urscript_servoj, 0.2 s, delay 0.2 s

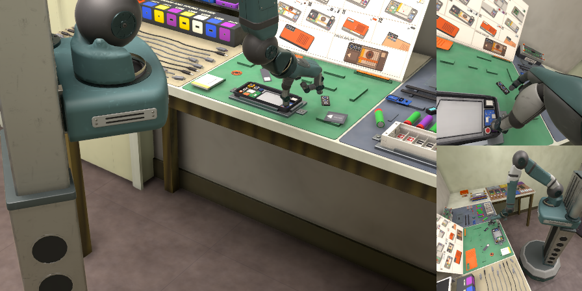R joints -19 47 127 -43 19, 532 186 39, 16 26 -95, 98 6 18, 50, tips 14 3 124, 15 92 125, 7 43 74. Torso joints 694. Base. Camera -100 -1131 767, 26 82 -51, 95 -30 0
servoj([-0.3261, 0.8135, 2.2227, -0.7581, 0.3328])
rq_move(123)
set_thumb([0.014, 0.003, 0.124])
set_index([0.015, 0.092, 0.125])
set_middle([0.007, 0.043, 0.074])
set_torso([0.694])
set_base([0.000, 0.000, 0.0000])

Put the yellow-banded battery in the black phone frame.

servoj([-0.4196, 0.7380, 2.2800, -0.7133, 0.3003])
rq_move(151)
set_thumb([0.015, 0.010, 0.116])
set_index([0.015, 0.084, 0.117])
set_base([0.000, 0.000, -0.0001])
